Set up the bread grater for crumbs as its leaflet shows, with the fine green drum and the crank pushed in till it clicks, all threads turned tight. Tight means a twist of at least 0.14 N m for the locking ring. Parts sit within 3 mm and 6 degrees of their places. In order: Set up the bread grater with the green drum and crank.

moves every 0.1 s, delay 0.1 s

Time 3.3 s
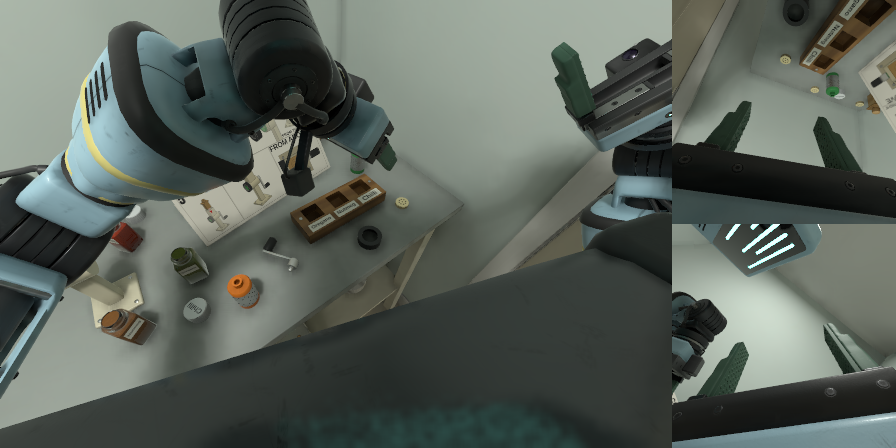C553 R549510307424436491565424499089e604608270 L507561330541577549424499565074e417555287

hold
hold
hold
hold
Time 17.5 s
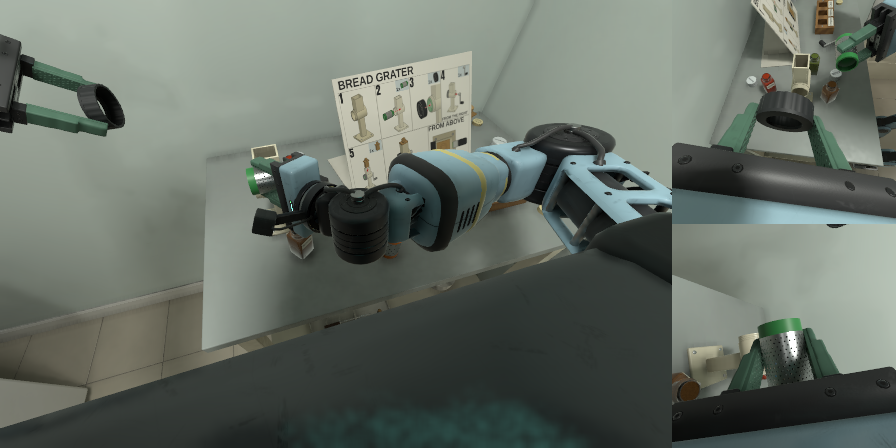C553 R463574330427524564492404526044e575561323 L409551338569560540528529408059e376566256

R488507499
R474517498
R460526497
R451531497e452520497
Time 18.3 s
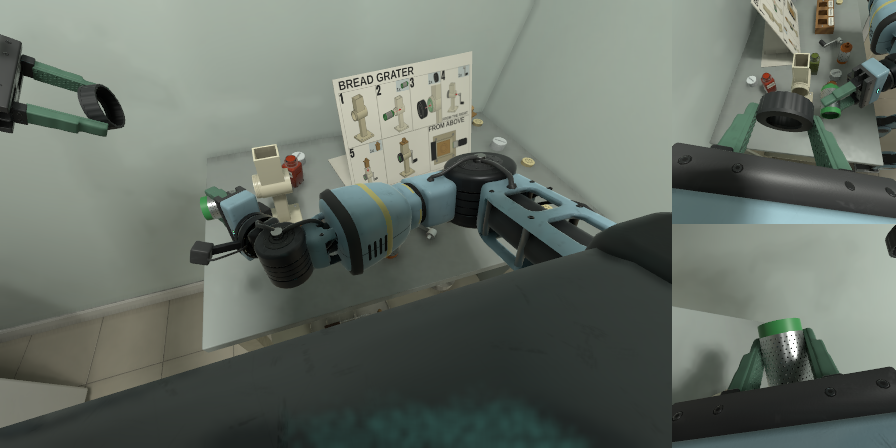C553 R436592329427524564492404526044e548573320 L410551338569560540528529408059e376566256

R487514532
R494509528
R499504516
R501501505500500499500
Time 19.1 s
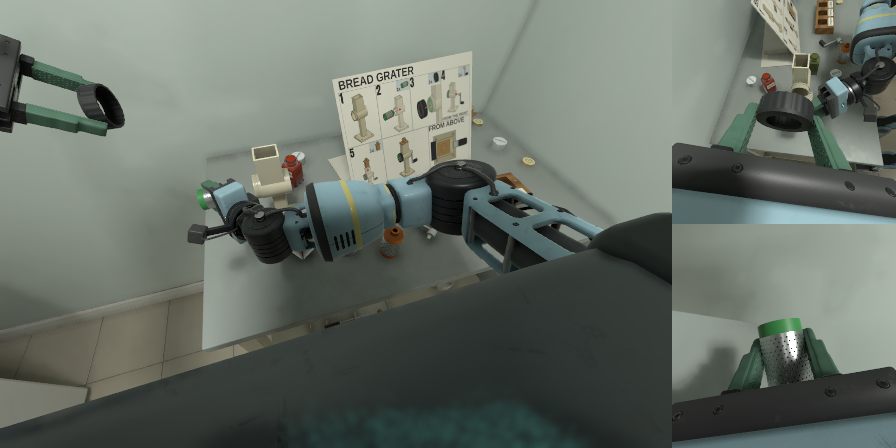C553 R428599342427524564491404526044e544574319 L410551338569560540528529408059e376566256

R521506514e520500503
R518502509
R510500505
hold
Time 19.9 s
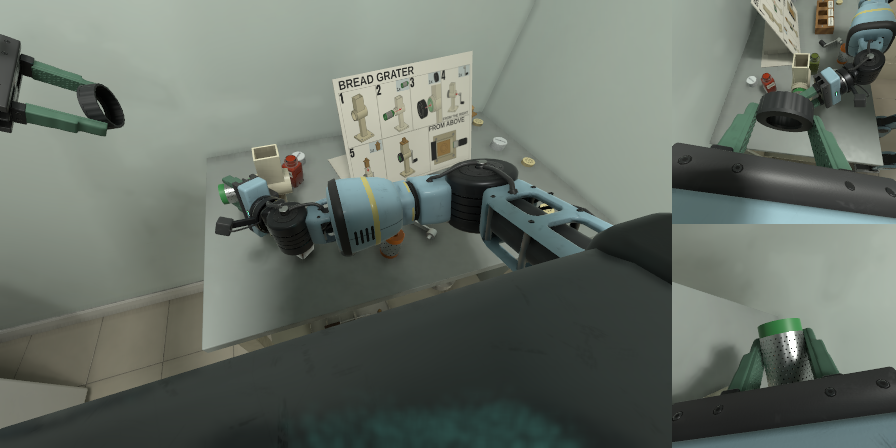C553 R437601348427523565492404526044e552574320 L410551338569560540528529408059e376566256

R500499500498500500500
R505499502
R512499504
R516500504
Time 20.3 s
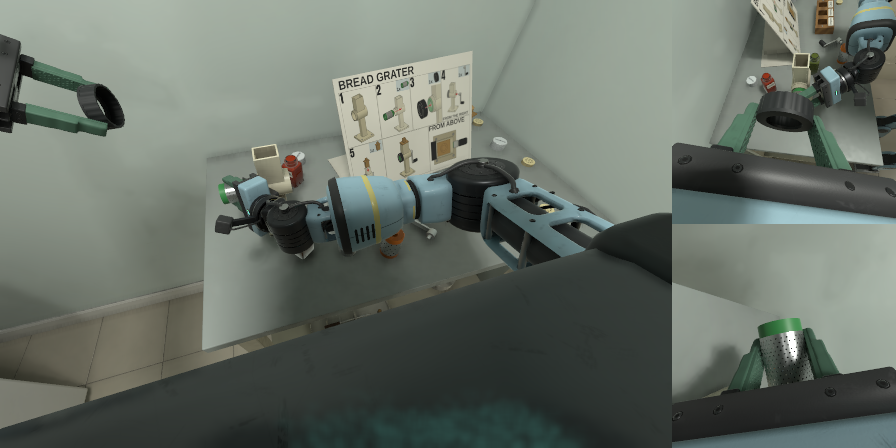C553 R437601348427525564492404528044e553574320 L410551338569560540528529408059e376566256

R516500504
R510500503
hold
hold
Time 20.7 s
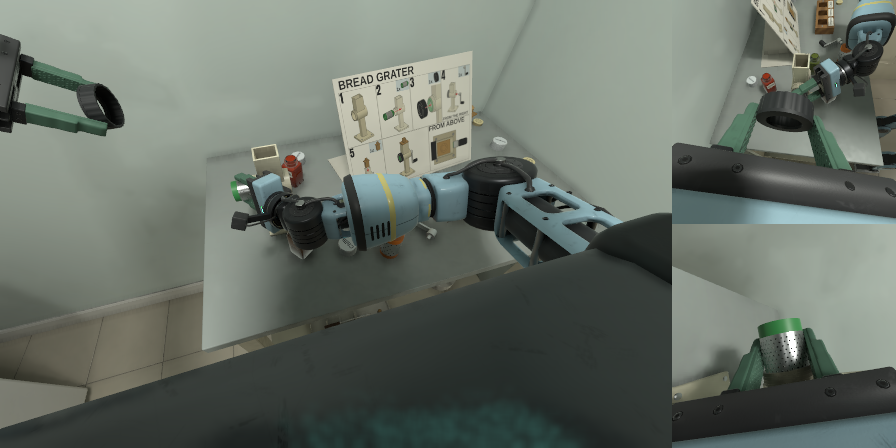C553 R443601350427524564492404528044e559573320 L410551338569560540528529408059e376566256

hold
R502501500500500500520
hold
hold
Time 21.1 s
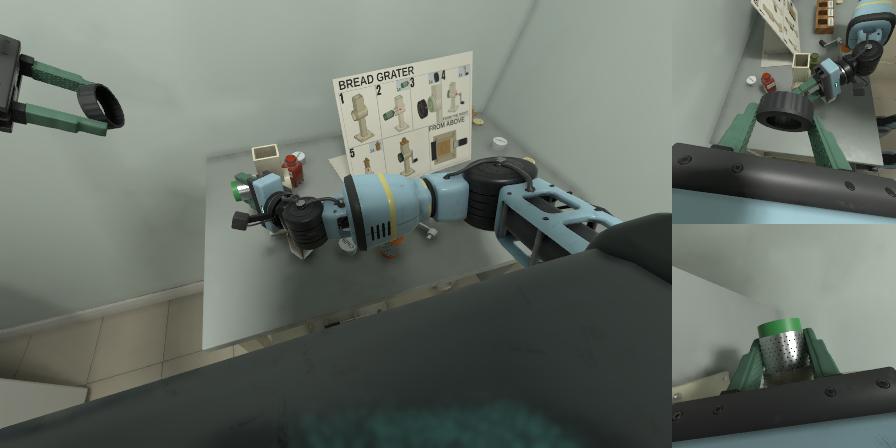C553 R443601350427524564492404528052e559573320 L410551338569560540528529408059e376566256

R500499500
hold
hold
hold
R503499488
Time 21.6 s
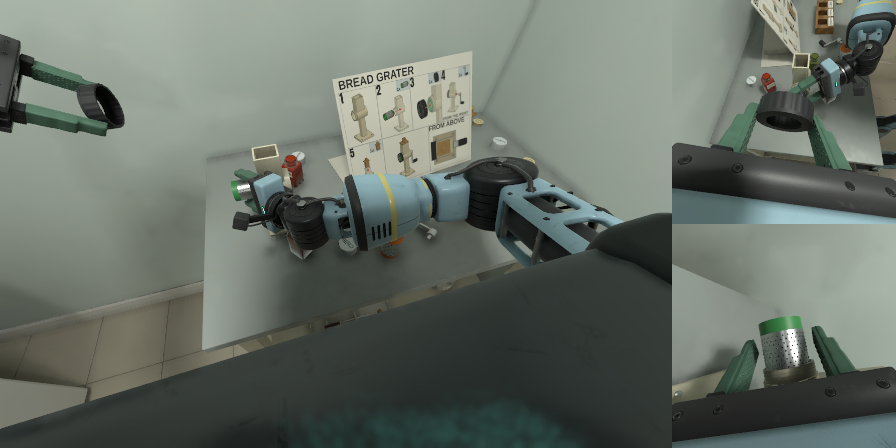C553 R443601350427524564492404528064e559573320 L410551338569560540528529408059e376566256

R508497475e506501499
R514495466498501501500e510501499
R520492465497501501496
R529488476492502500500
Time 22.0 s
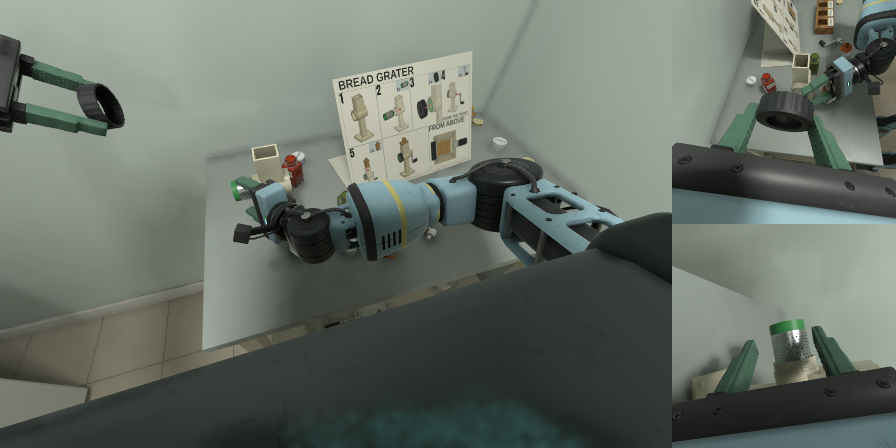C553 R447600341427525564493405529064e562574320 L410551338569560540528529408059e376566256

R538482492487504500492 L501502501499500500500
R546478504484506500500e541474501 L505510505496500499500
R550477511482506501495e547468498 L509520510491501497500
R552478513480507501500 L514532515486501495500
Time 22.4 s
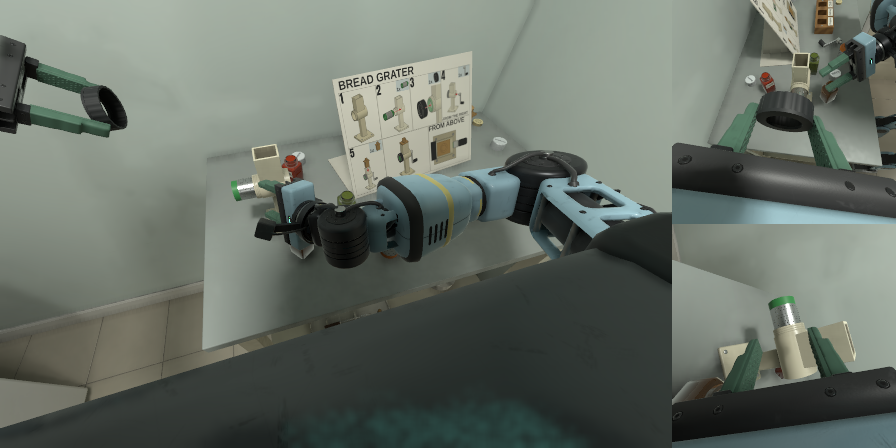C553 R463593335431536563495411545055e575568321 L410553339570561538528526408059e377566257

R554482512479508500493 L518542517483500494500
R555488511478509500500 L521548515481500494500
R556496510477511500494 L523550512479500495500
R556505508477513499500e540480477 L523548510479499496500
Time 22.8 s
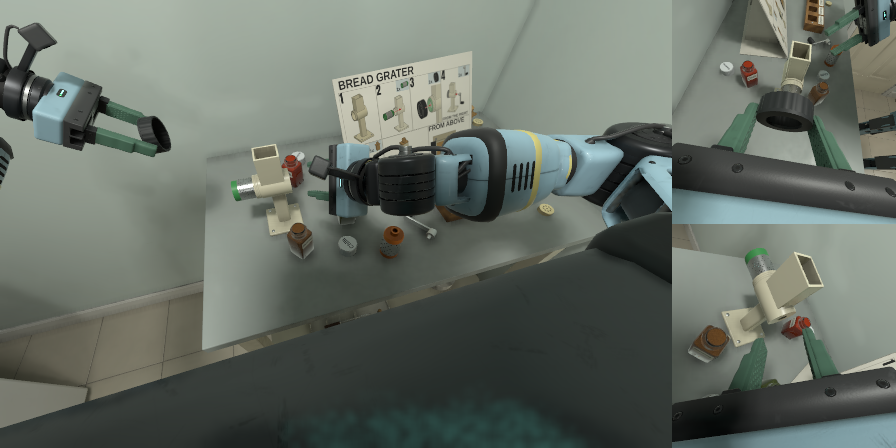C553 R486585340438554557502429570043e597556316 L418570346576561522528500404059e384568264

R555512506477514499493e537484475 L521544510481499496500
R553518505478515498500 L516535507486500497500
R552522505479515497497 L511523504491500499500
R552526503479516497500 L505512502495500500500
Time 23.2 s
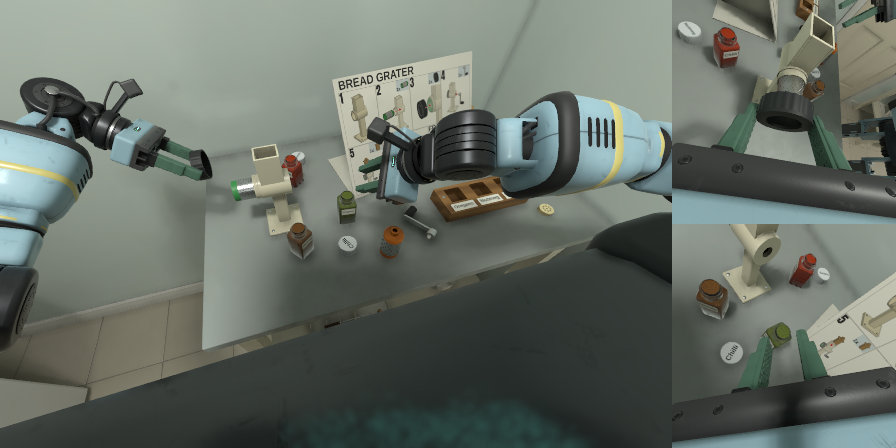C553 R510590343450573546517456588030e614549305 L427589350580560505527471408059e395569272

R551528502480517496500 L502504501
R549530501481517495500
R548532501482518494500
R546532501483518494500
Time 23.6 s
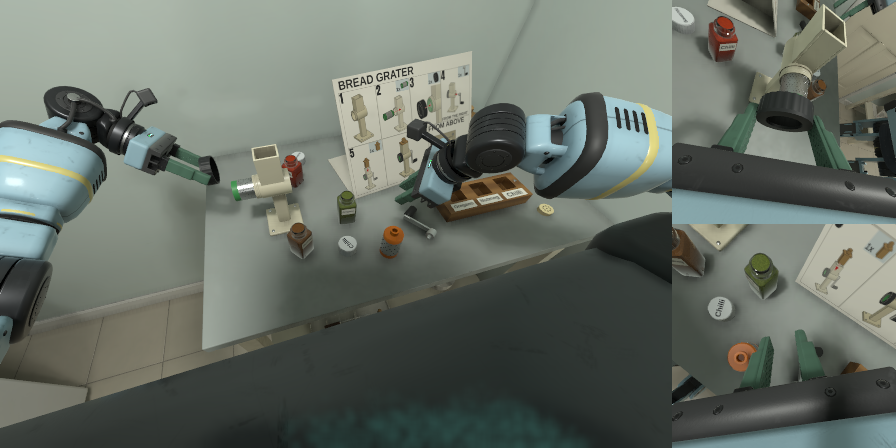C553 R533602344465588532538482591027e622549296 L428593350580560502527467410059e397569274

R543530500484516494497
R533523499488513495500
R522516500492509496500
R512508500496504498500
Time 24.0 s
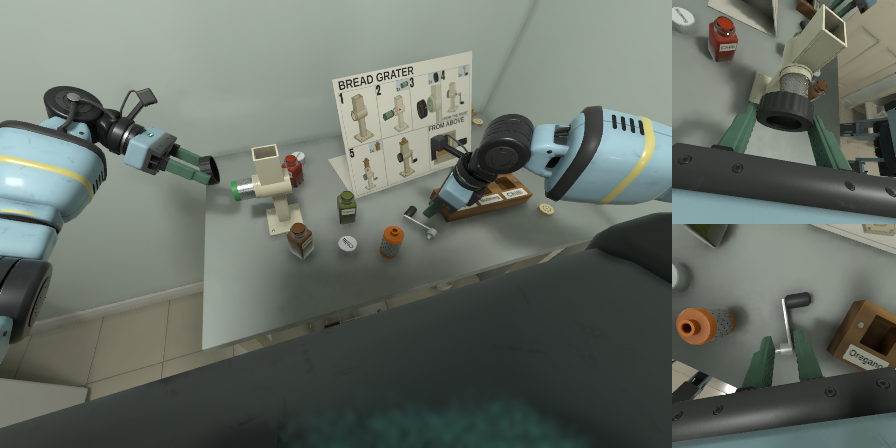C553 R550615345479596518558498581024e625550292 L428593350580560502527467410059e397569274

hold
R500500500
hold
L500502500
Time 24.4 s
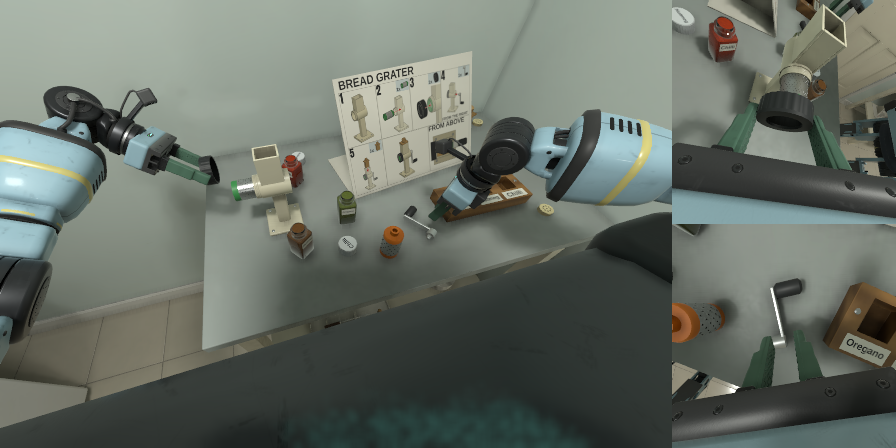C553 R554617345481597515561500579024e625550292 L428593350580560502527467410059e397569274

L504510498
L508519496500499499500
L511525495
L512525495
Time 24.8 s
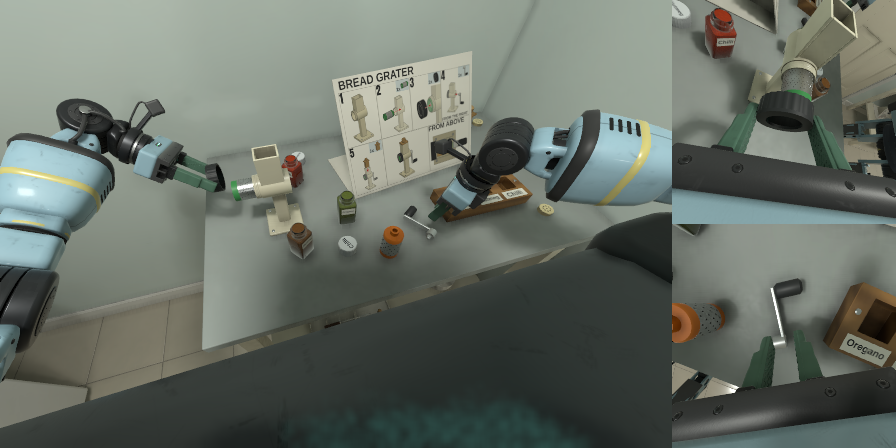C553 R553617345481597515561500579024e625550292 L431598349580559503528467410059e397572272

L513517498
L515507502
L518501504
L519500505
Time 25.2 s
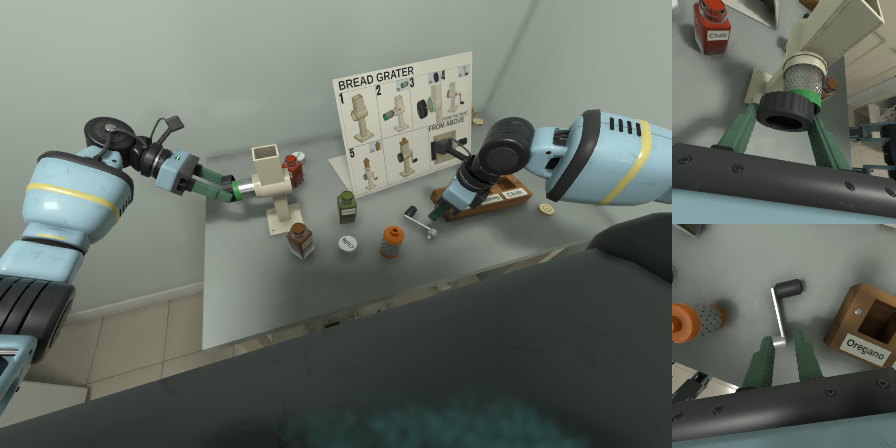C553 R553617345481597515561500579024e625550292 L437604349581559503528467410059e399578271

L517500505
L515500505
L513500504
L509500503
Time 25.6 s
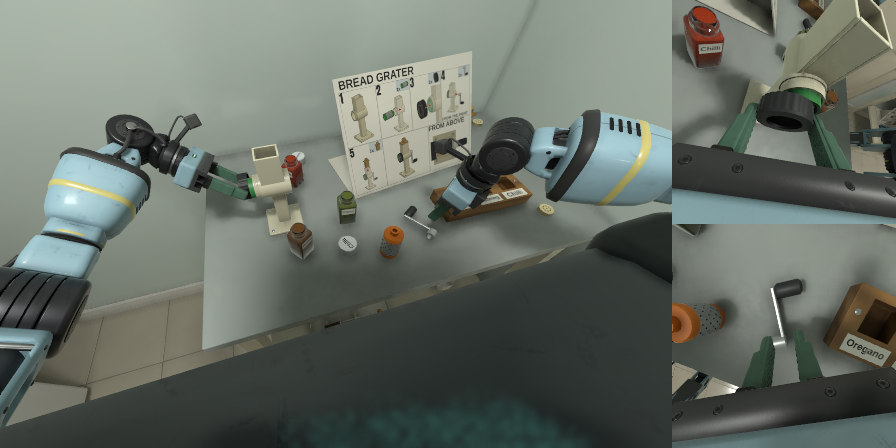C553 R553617345481597515561500579024e625550292 L444605351580559503528467410059e402578273

L505500501
hold
hold
hold
L500499498
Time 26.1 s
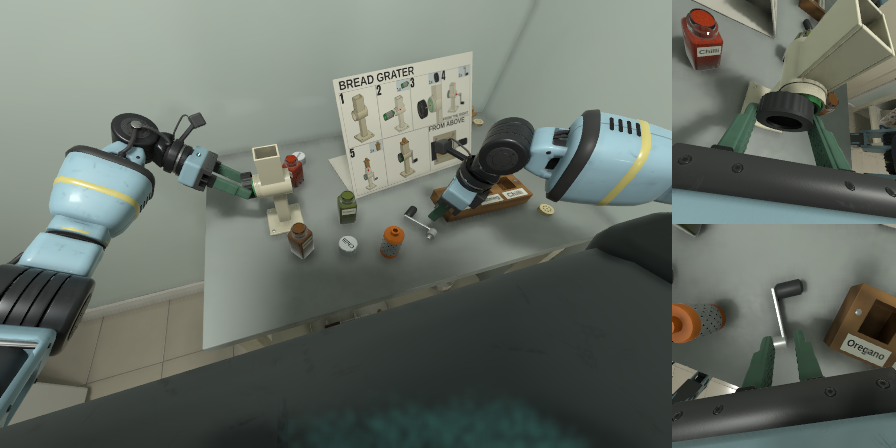C553 R554617345481597515561500579024e626550292 L445605352580560503528467410059e404577274

L498498494
L500497491e496510493
L503497491
L506498496
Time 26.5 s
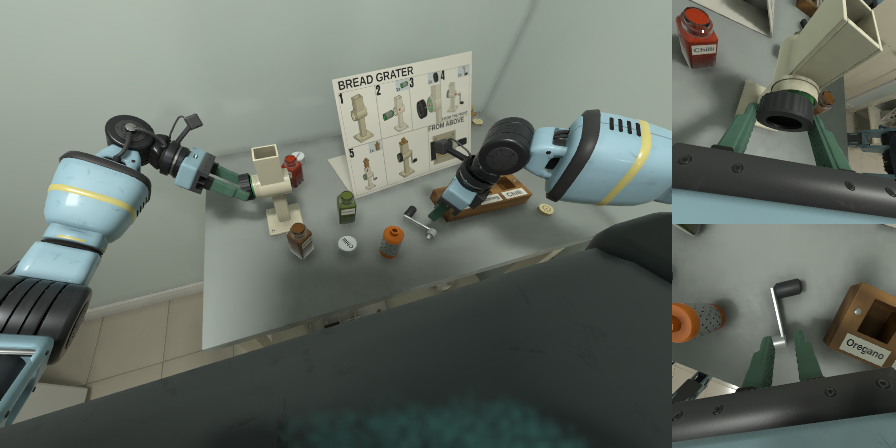C553 R553617345481597515561500579024e625550292 L445604349581559503528467410059e402580271

L508499500
L509500502
L507500502
L504500501
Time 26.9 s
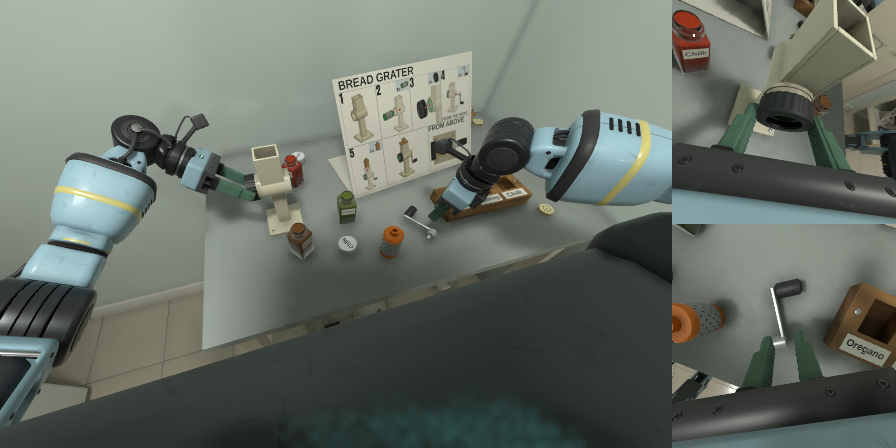C553 R553617345481597515561500579024e625550292 L448603349580559503528467410059e403581271

hold
hold
hold
L503500501507500501500
L502500502515500504500
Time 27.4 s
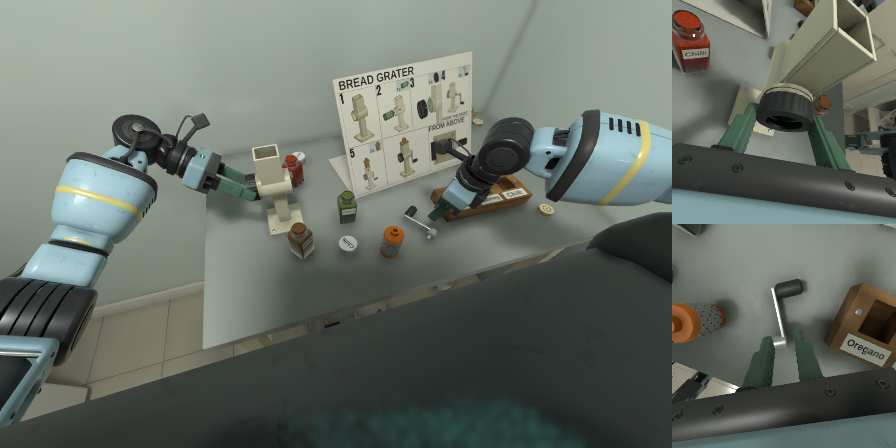C553 R553617345481597515561500579024e626550292 L449603349580559503528467410059e403581271

L502500502523500506500
L502500502529500507500
L502500502532500509500
L501500501533500509500
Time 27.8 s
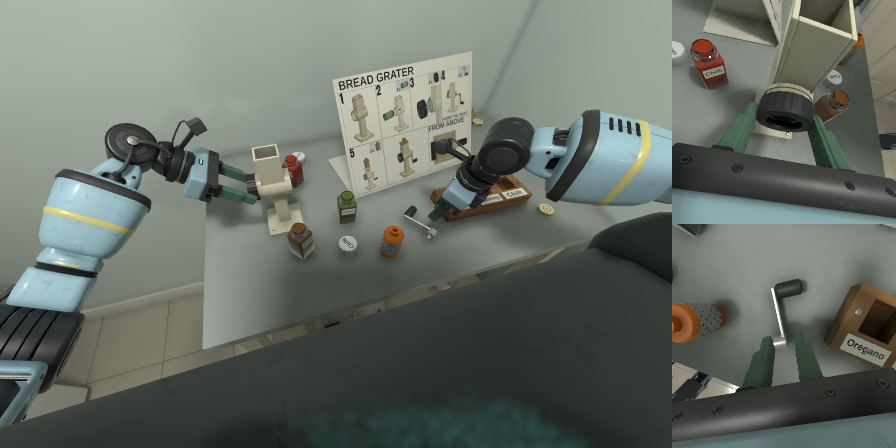C553 R553617345481597515561500579024e626550292 L448603350574563523529500404059e397588263

L500499501533500509500
L500499500530500508500
L500499499523500506500
L499499498516500504500
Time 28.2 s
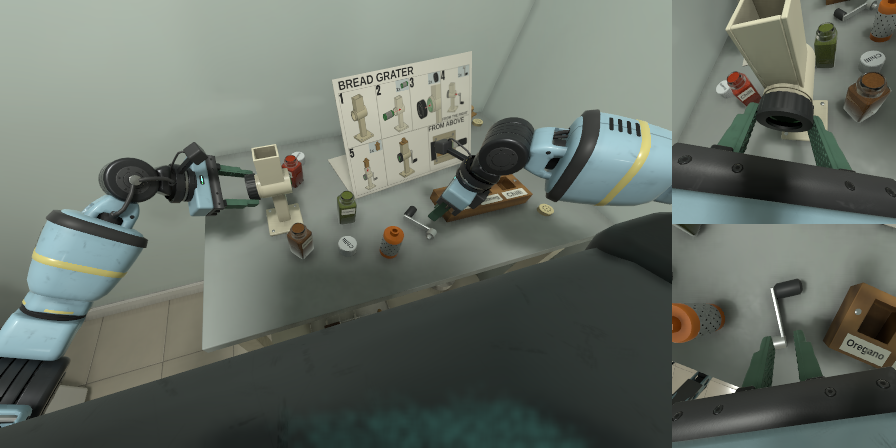C553 R553617345481597515561500579024e625550292 L448603350565555552526548416059e392596251

L499500497509500502500
L500500497
hold
hold
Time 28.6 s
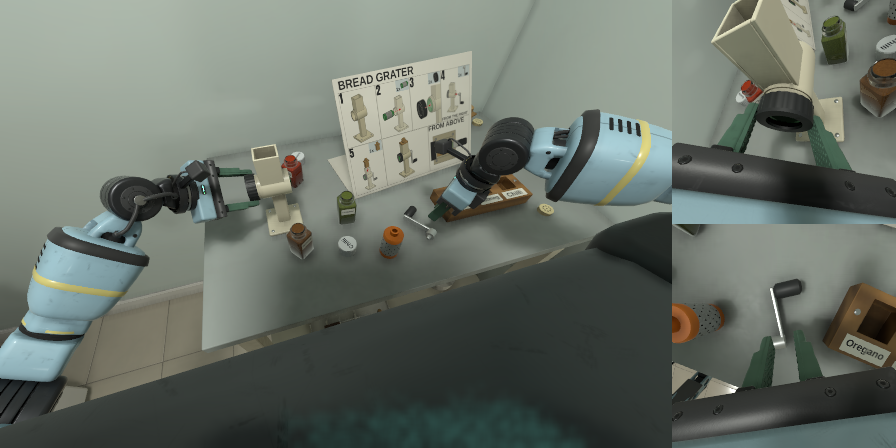C553 R553617345481597515561500579024e625550292 L448603350563550560523562425059e392599247

L500500499500500500500
hold
hold
hold
L500500500
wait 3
L500500500500500500514
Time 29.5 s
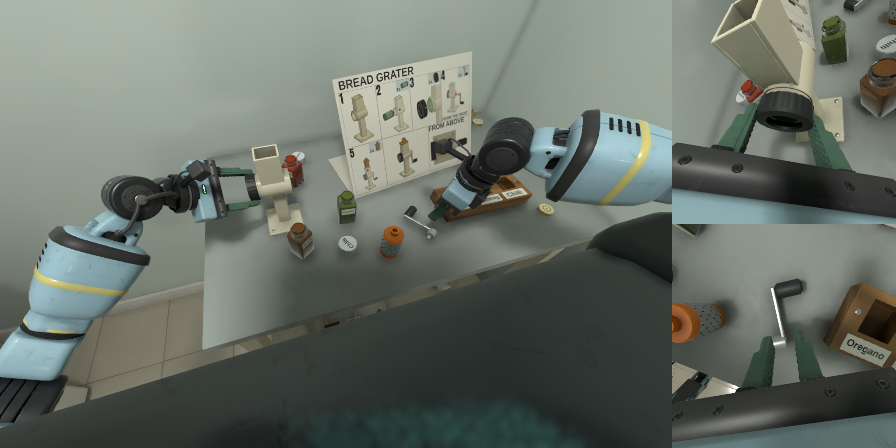C553 R553617345481597515561500579024e625550292 L448603351563550560523562425059e392599248

hold
hold
hold
L500500500499500499500
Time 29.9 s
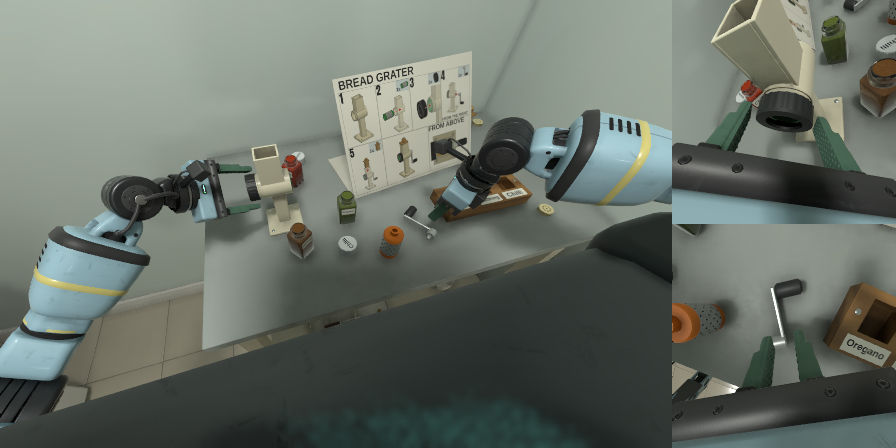C553 R553617345481597515561500579024e625550292 L448603351563550560523562425073e392599248

L500500498495502494500
L501500497491504489500
L502501498486506484500
L502500499482507480500
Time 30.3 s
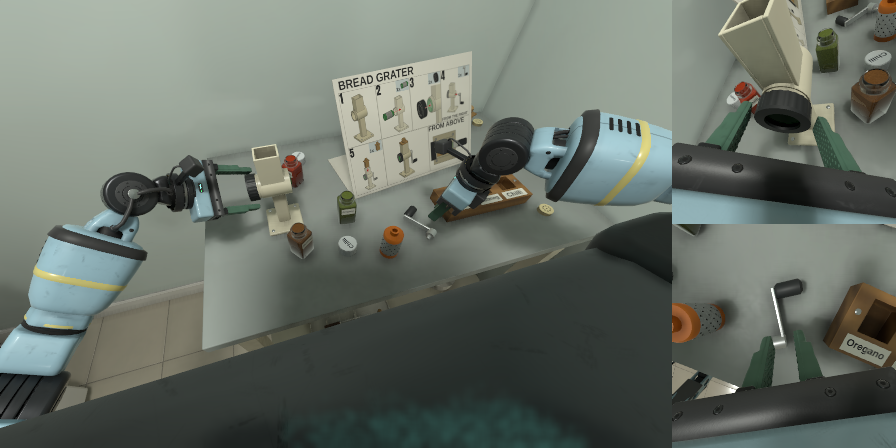C553 R553617345481597515561500579024e625550292 L448603350571547552526551418073e393599249

L502499499480507478500
L503499500480506476500
L503499500479504474500
L502498500479502474500
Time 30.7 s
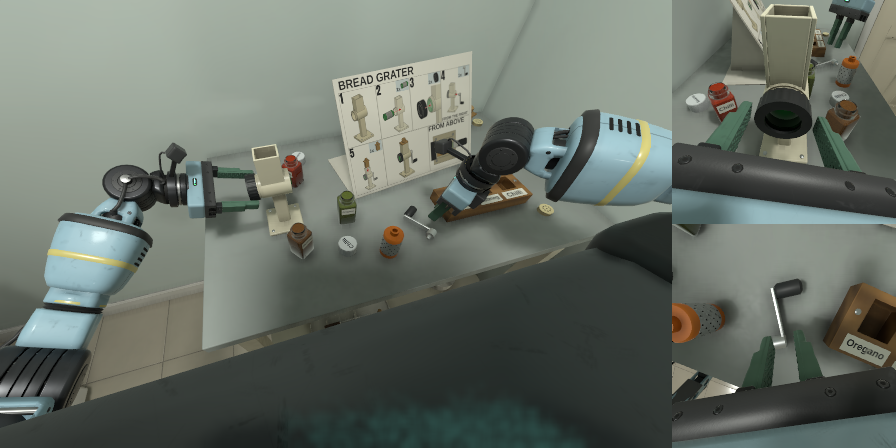C553 R553617345481597515561500579024e625550292 L450603350589531533530514406073e398597255

L502498500480500475500
L502499500481499477500
L502500500485498483500
L501499501490498489500
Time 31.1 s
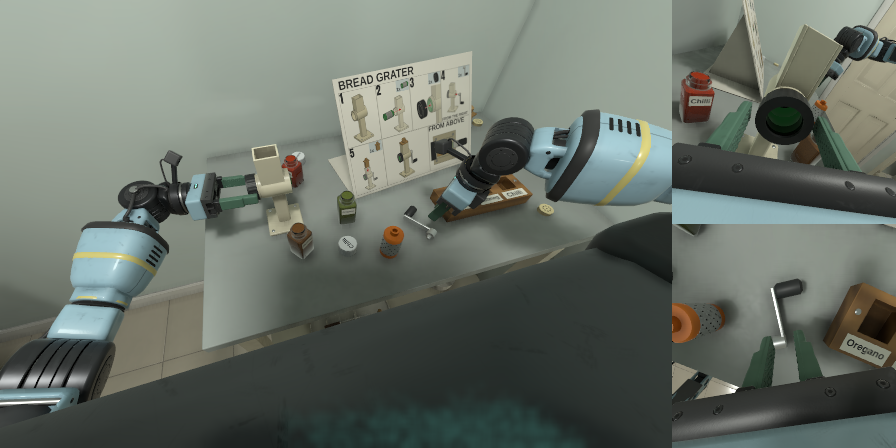C553 R553617345481597515561500579024e625550292 L450602350596505528529475407073e404599258

L500500500495499494500
hold
hold
hold
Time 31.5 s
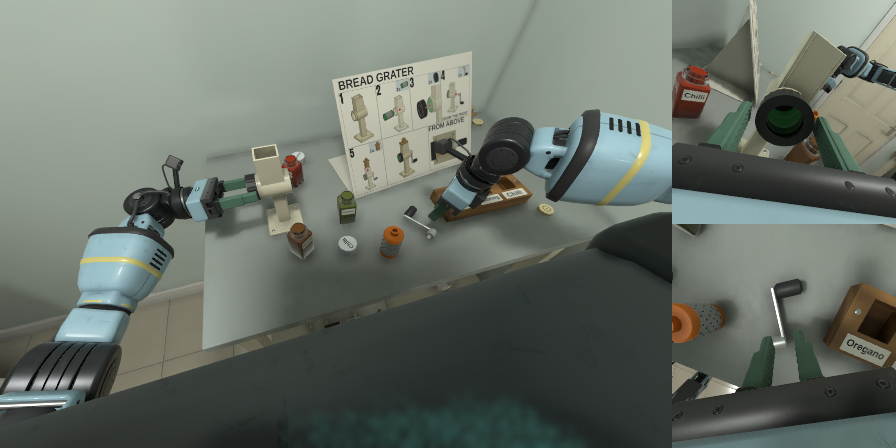C553 R553617345481597515561500579024e625550292 L450602350596499530528467410073e405600257

L501500500500500501500
L501499500497500501500
L500499500484500497500
L500500500471500493500e499499501
L500500500466500490500
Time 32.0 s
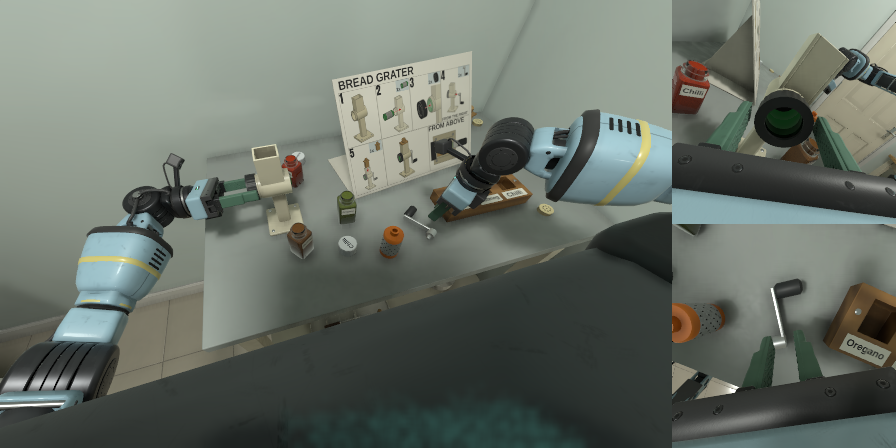C553 R553617345481597515561500579024e625550292 L451602350596501530527457414073e405600257

L501500500464500489500
L500500500464500490500
L500500500467500491500
L500501500479500494500
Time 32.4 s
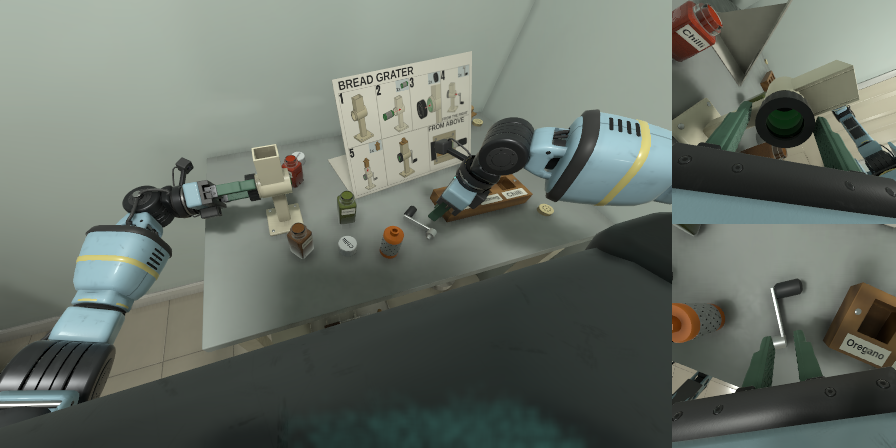C553 R553617345481597515561500579024e625550292 L451602350596501529517416449073e403599257

hold
hold
L500499500501500500475
hold
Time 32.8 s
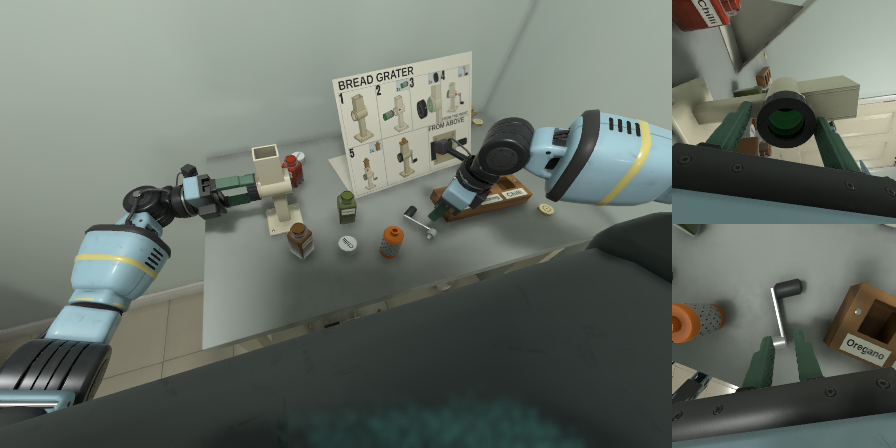C553 R553617345481597515561500579024e625550292 L451602350596501529512407465073e403599257

L500500500500500500500
hold
L500502500503500501500
L500502500522500507500
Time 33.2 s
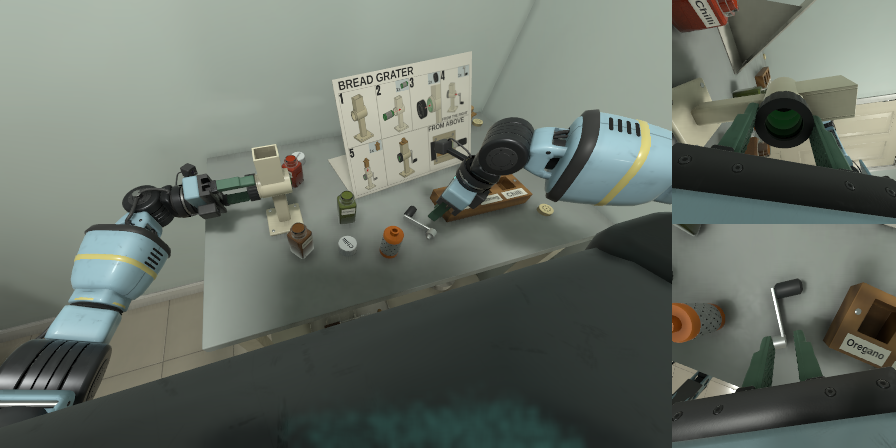C553 R553617345481597515561500579024e625551292 L451601350596501529512407465058e403599257

L500502500542500512500
L500501500550500515500
L500501500552500515500e508505500
L500501500552500515500
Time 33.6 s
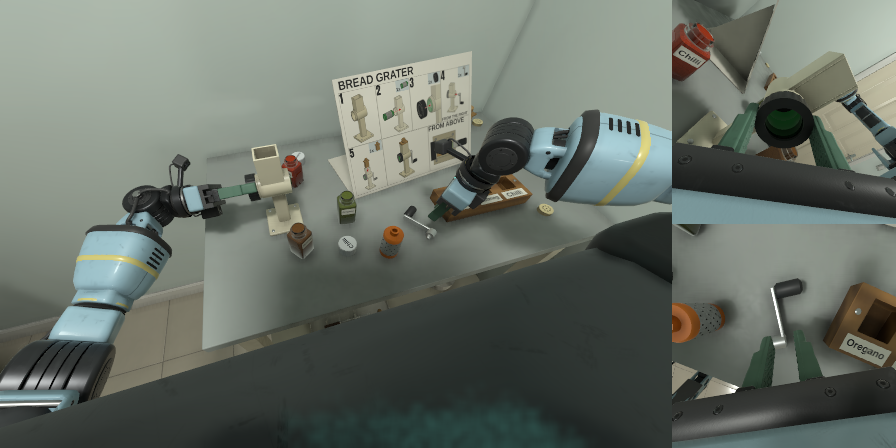C553 R553617345481597515561500579024e625551292 L451602350596501529524439424058e404599257

L500501499552500515500
L500501499552500515500
L500501499552501515500
L500501499552501515500
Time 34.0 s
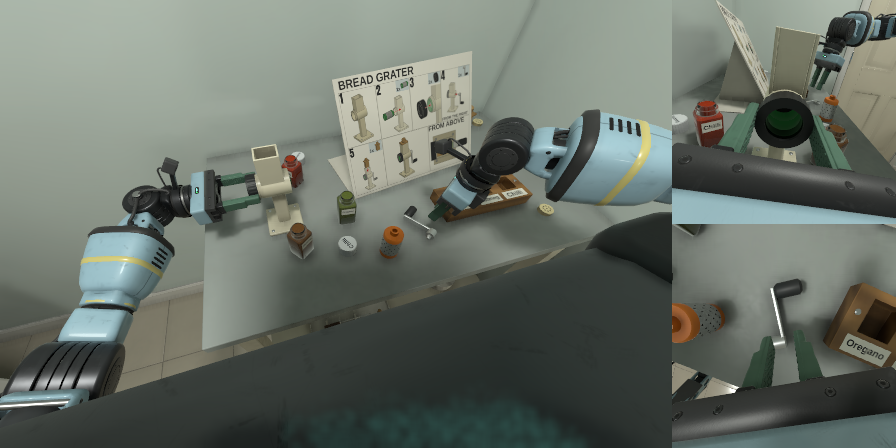C553 R553617345481597515561500579024e625550292 L451602350595501530529517406058e407601257

L500501499552500515500e508503500
L500501498552501515500
L500501498552501515500
L500501498551501515500
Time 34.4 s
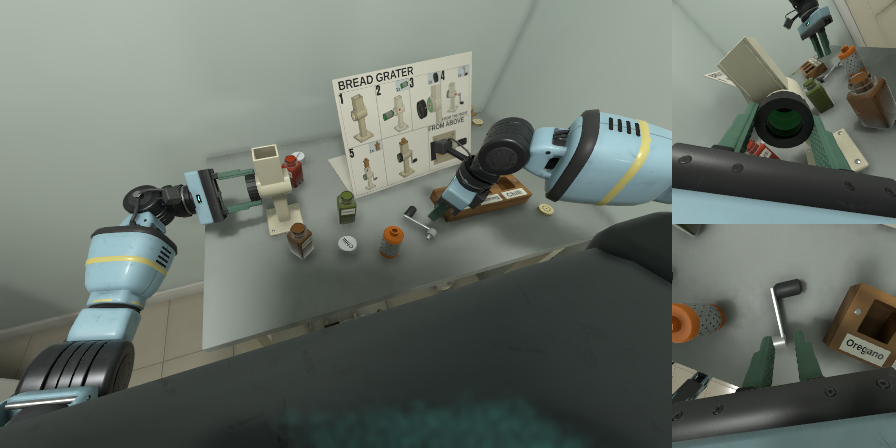C553 R553617345481597515561500579024e625550292 L451602350595501530515584448058e409602258

L500502498551501515500
L500502498552501515500
L500502498552501516500e506503500
L500502498551501516500
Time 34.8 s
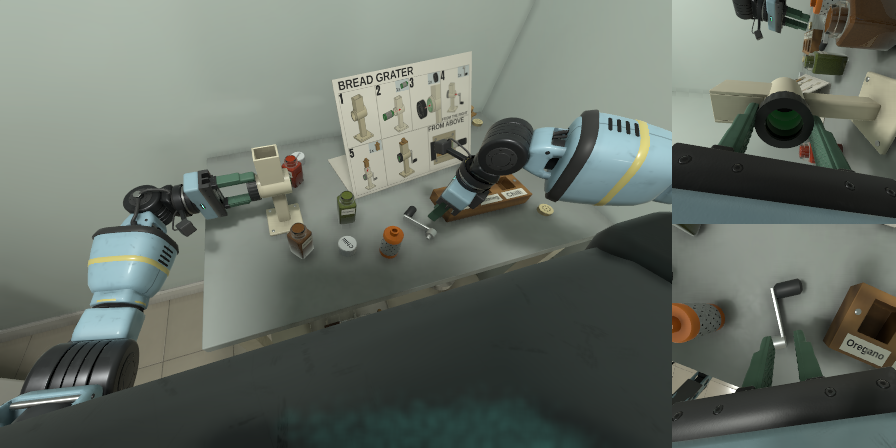C553 R553617345481597515561500579024e625551292 L451601351595500530492597524058e411602258

L500502498551501516500
L500503498552500516500
L500503498552500516500
L500503499551500516500
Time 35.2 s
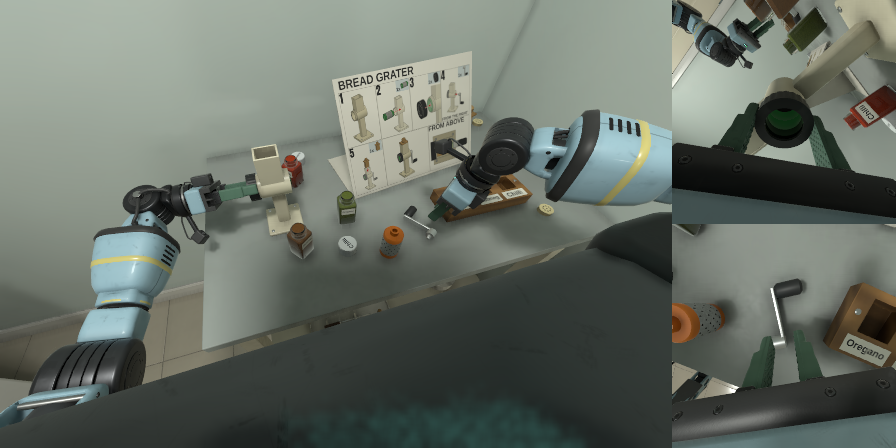C553 R553617345481597515561500579024e625550292 L451601350595500530474547584058e413603258

L500503499551500516500
L500503499551500516500e505502500
L500503499551500516500
L500503500551500516500
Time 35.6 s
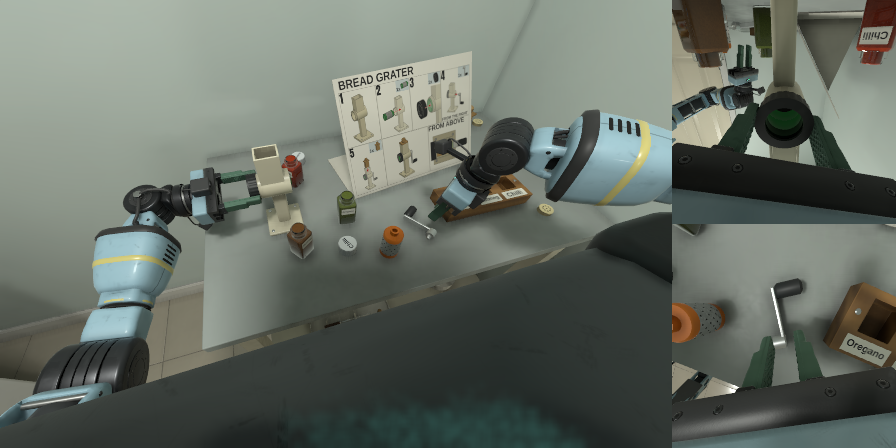C553 R553617345481597515561500579024e625550292 L451601350596500529472467590058e414603259

L500503500551500516500
L500503500552500516500
L500503500548500514500
L499502500529500509500
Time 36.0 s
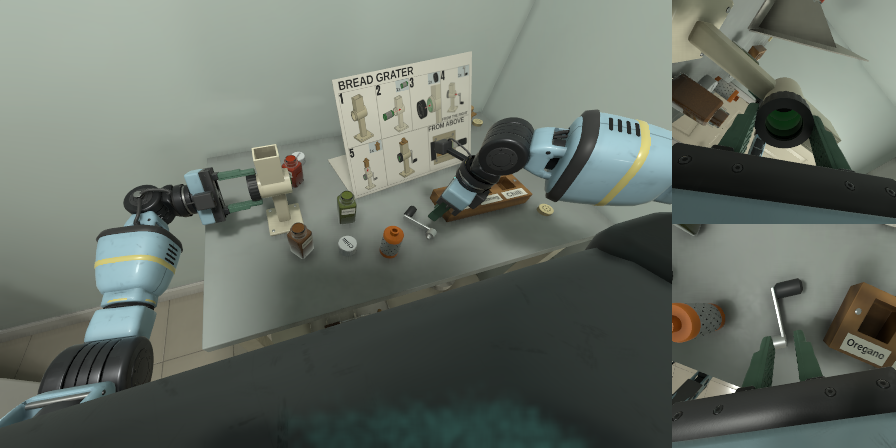C553 R553617345481597515561500579024e625550292 L451601350596501529489408538058e415603259

L499502500510500503500e504501500
hold
hold
L500500500500500500500
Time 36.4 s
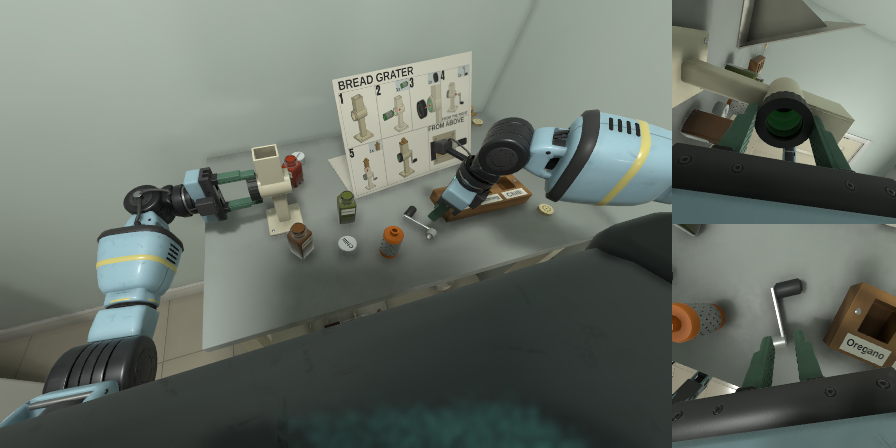C553 R553617345481597515561500579024e625551292 L451601350596501529497401513058e416604259

hold
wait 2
L500500500500500500514
hold
hold
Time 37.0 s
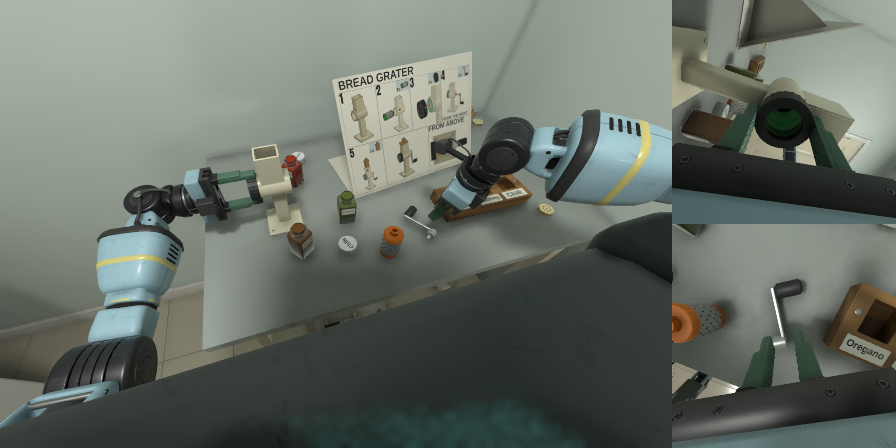C553 R553617345481597515561500579024e625550292 L452601350596501529497401513065e416604259

hold
L500500500498500499500
L499501500482500495500
L499502500463500490500
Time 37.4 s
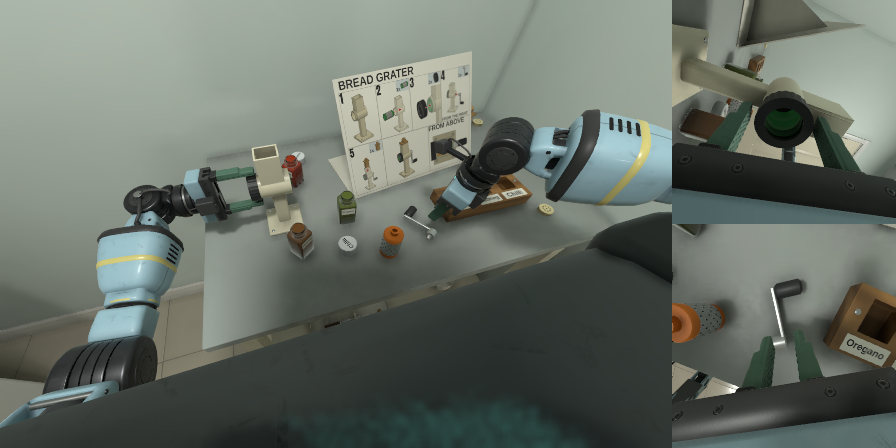C553 R553617345481597515561500579024e625550292 L452601350596500529495402517072e416604259

L500502500452500487500
L500501500449499485500
L500500500448499485500e500501499
L500500500448500485500
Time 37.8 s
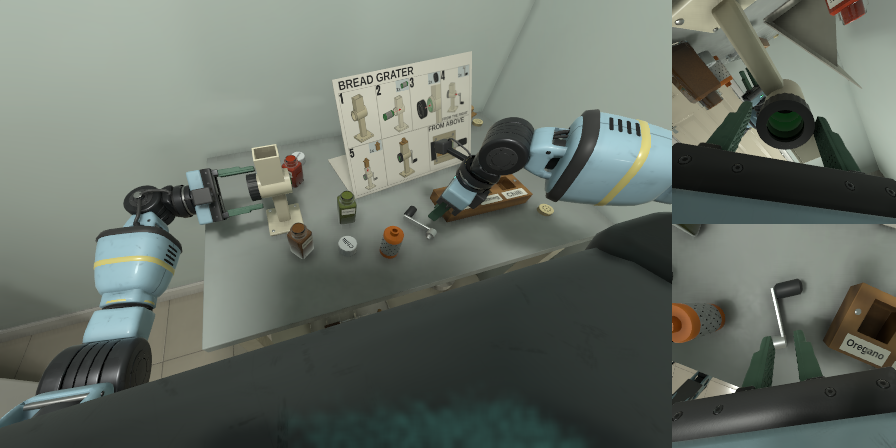C553 R553617345481597515561500579024e625550292 L451602350595501530477440577072e414603259

L500500500448500485500
L500500500448500485500
L500500500449499485500
L500500500449499485500e499500499
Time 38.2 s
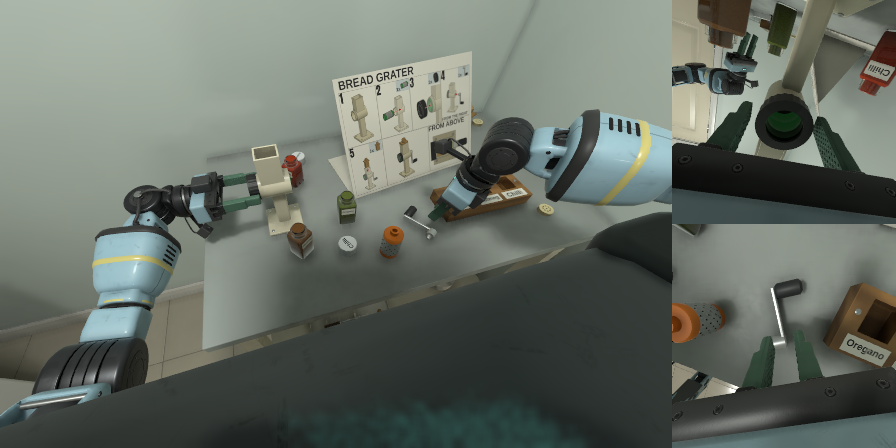C553 R553617345481597515561500579024e625550292 L451602350596501529471519594072e413603259

L500500500448500485500
L500500500448500485500
L500501500448500485500
L500500500448500485500
